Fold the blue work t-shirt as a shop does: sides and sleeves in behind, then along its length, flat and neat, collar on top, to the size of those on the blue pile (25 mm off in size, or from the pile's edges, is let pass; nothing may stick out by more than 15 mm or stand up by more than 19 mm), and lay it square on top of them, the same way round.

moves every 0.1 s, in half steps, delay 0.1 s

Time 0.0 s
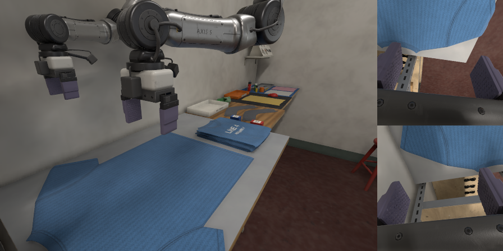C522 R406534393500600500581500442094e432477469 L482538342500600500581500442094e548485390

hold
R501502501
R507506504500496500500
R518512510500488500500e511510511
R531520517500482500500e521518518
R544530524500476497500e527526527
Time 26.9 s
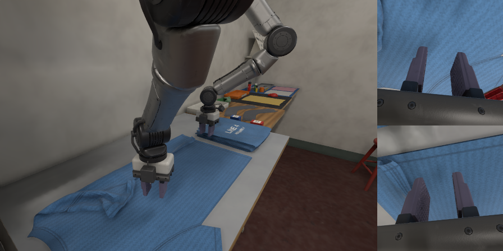C522 R523591453499600501581501442034e587493442 L480590353499600500599501483034e505482306

hold
L500500500
R500500500499500499497 L499500499500500500497
R489504509 L484504504
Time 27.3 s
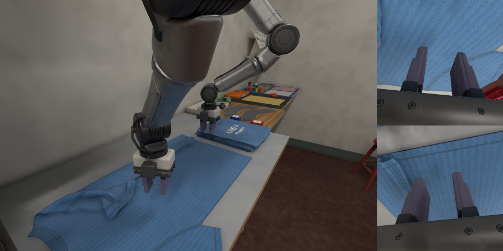C522 R524589452500600500581500442034e588492442 L481589353500600500599500483034e505481305

R475510517 L466508511500502500500
R462514524501500501494 L451510516
R458516528500500500492 L443512517500504500492e459530502
R455516531 L438514520e452534503
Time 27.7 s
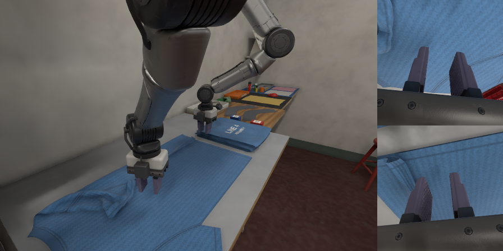C522 R519591455500600500581500442027e584496444 L475590355500600500598500482031e501484306

R452518534500500500496 L434514521500504500495
R452518534 L435514520500504500500
R451518533500500500496 L435516520500504500496
R452516531 L436514519
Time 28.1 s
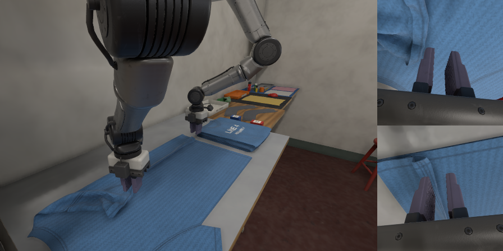C522 R509595463500600500581500442019e576503449 L461593359500600500598500479018e491491307

R456516530500500500497e460524511 L441512517500502500500e453526510
R465514527 L452510514500504500500
R472510520 L460508511
R484506513 L477506509
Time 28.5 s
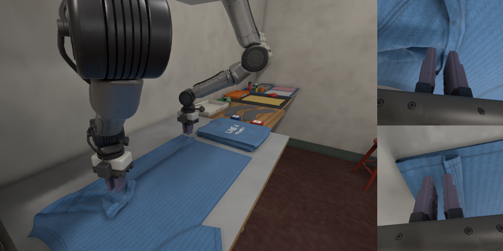C522 R500598469500600499581500442012e567508452 L448596363500600500597500477014e482497310

R494502503 L494502503500500500497
L501500499
hold
hold
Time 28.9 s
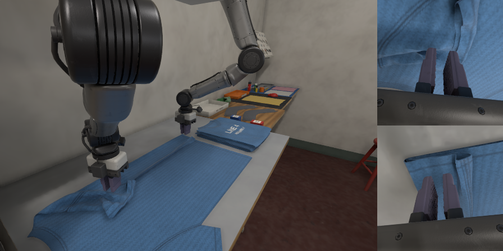C522 R498599470500600499581500442012e565509453 L445597364500600500597500476014e480499311

hold
hold
hold
R501510501500500497500 L503502483500510500519
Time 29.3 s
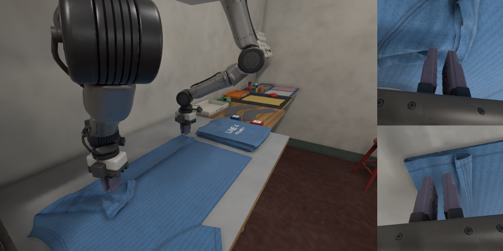C522 R498599470500600500581500442012e565509453 L445597364500600500597500476011e480499311

R501520501499500496500 L507502465500520500526
R499524499496500496500 L508506455500524500500
R500522500496500496500 L508510458500524500533
R501518504499500496500 L508516463500522500500
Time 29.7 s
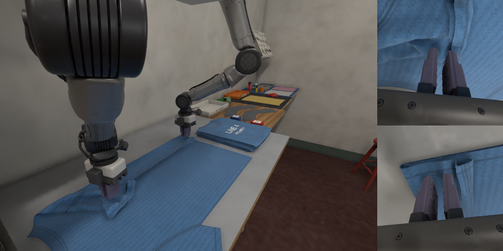C522 R498603470503600498581496442012e562511454 L447598356500600500593500463014e477496306

R501516501497500497500 L506520469500518500500
R501514499497500497500 L503522477500512500500
R500512503497500497500 L501526484500508500500e483504500
R501510501 L501526493
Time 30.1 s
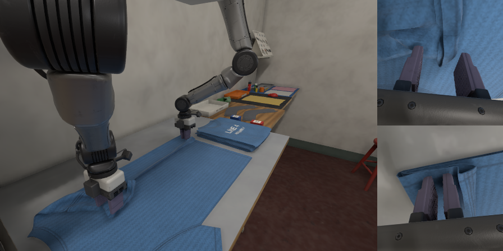C522 R498607471505600496581493442012e559512455 L448602350500600500588500452044e474494303

R500508500500500497500 L501524496500502500500
L503520500
R500502500499500499514 L500516500500500500492
R504502499 L500510500
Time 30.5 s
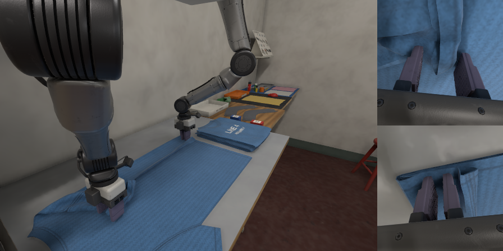C522 R498608471507600495581492442012e558512456 L448607350500600500587500451044e472496305

R507502496500500500524 L500504500500500500485
R510500493 L497500500
R511500491501500501532 L496500501500500500478
R510502493501500504500 L494500503
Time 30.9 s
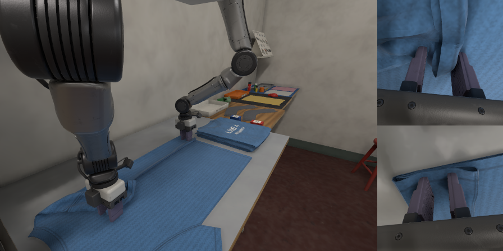C522 R499608470507600495581492442027e559512455 L448608350500600500587500451031e472497306

R510502493501500504523 L494500503500500500490
R508502494503500503500 L494502503500502500490
R508502494501500501514 L493502504500500500492
R508502494501500501500 L493500504
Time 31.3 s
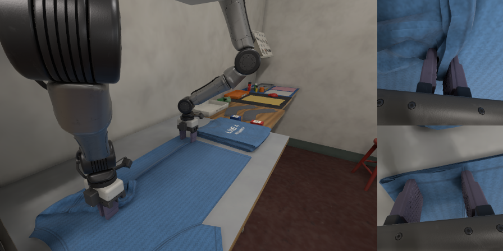C522 R501608468504600497581495442058e561511454 L446608350500600500587500450009e471497306

R508502494501500501510 L494500503499500499495
R510502493 L493500501
R508500494500500500506 L494500503500500500500
R510502493500500500500 L494500503
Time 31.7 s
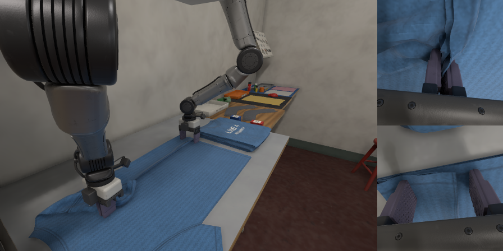C522 R503608467503600498581496442077e563510453 L445608351500600500587500450004e470498307

R510502493 L494500503
R507502496500500500500
hold
hold
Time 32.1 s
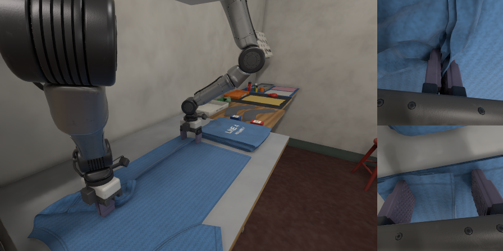C522 R505608466503600498581497442078e565509452 L444608352500600500587500451004e470498307

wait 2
L500486500501498504500
L500470497504496507500
L503462494504494510500
L501460496504492513500e528474477
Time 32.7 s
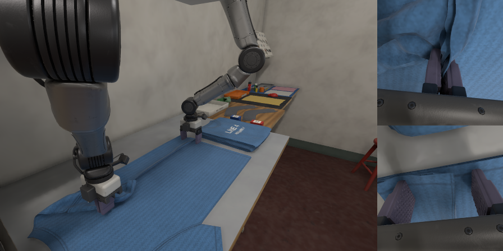C522 R505608466503600498581497442078e565509452 L444605352498600501588503452004e472496305

R500500500 L504464496506492514500e535472481
L504468490509490517500e548474489
L510474490509488520500e559476497
L510480490507486521500
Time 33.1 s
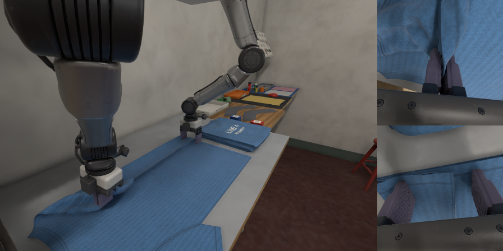C522 R505608466503600498581497442078e565509452 L445597350487599505590514458004e480490301

L510486490509486523500
L511494489509486523500
L513504487507486521500
L513510490506486520500
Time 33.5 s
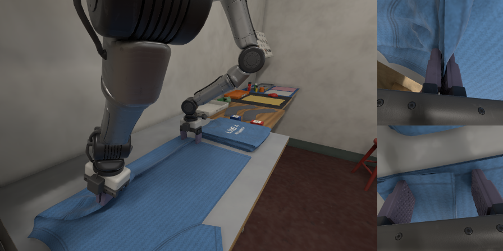C522 R505608466503600498581497442078e565509452 L447593348470595509590531469004e495487304

L514516491504486518500
L514520494506488517500
L511522497504488516500
L511524497503490514500
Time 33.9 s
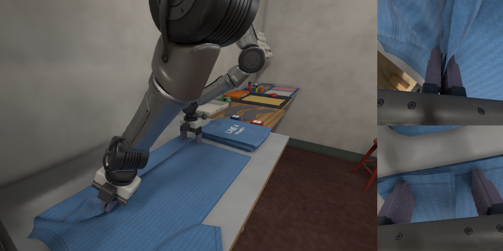C522 R505608466503600498581497442078e565509452 L450597346457590510587544479004e508488317

L511524500501492510500
L510524501501492507500
L507522501501494504500
L509518506500494503500
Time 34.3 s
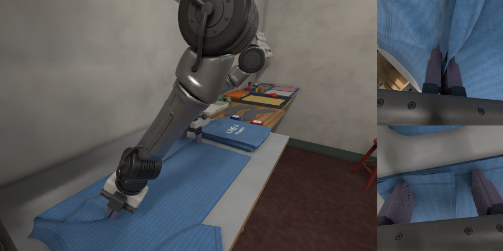C522 R505608466503600498581497442078e565509452 L452602346449586508585551485004e515491331

L507514504
L506512506501498501500
hold
hold
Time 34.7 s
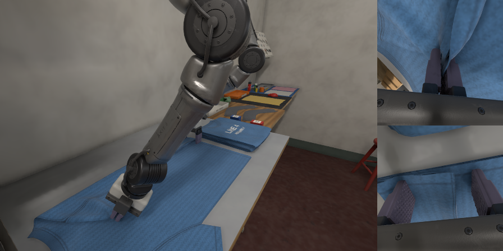C522 R505608466503600498581497442078e565509452 L454605347448585507584553488004e515494338

hold
L500500500500498500510
L500502500500498494509
L503502500499500490514
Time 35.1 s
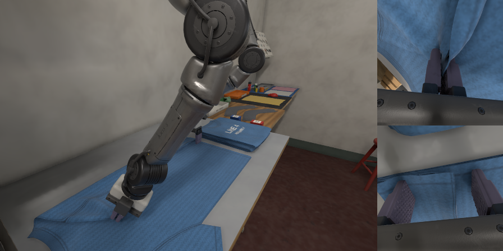C522 R505608466503600498581497442078e565509452 L454606347448585507585552489004e515494339

L504500496497500486500
L507502499499500484509
L504502499499500487500e474496452
L506502500499500487500
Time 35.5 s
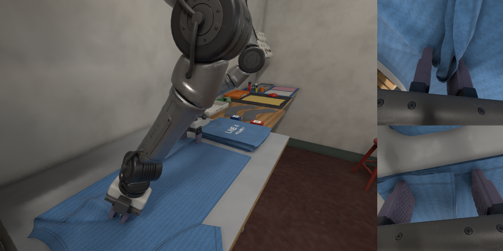C522 R505608466503600498581497442078e565509452 L455606346457590506589543488023e512493330

L507502499497500486500
L506498497497500486503
L506488500499500484500
L504476501499500484500
